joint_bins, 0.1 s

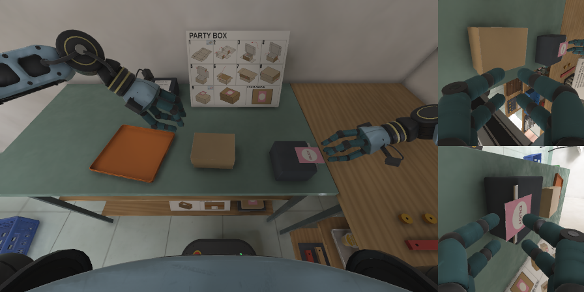R joints 85 87 -100 88 146 -81 -102, 404 -353 96, -1 82 -57, 0 57 82, 26, tips 19 -21 131, 19 21 131, -19 21 131, -19 -21 131. L joints 113 62 -107 112 -48 62 -52, 435 116 199, -2 -64 -77, -3 -77 64, 14, tips 18 15 131, 19 -15 131, -19 -15 131, -19 15 131. Torso joints 621. Base. Head 0 54. Camera 126 -1 511, 58 0 -81, 0 -100 0

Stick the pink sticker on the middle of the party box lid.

128 128 129 131 128 130 130 59 128 128 128 128 128 128 128 128 128 128 128 128 128 128 128 128 128 128 128 32 128 128 128 128 128 128 128 128 128 128 128 128 128 128 128 128 128 128
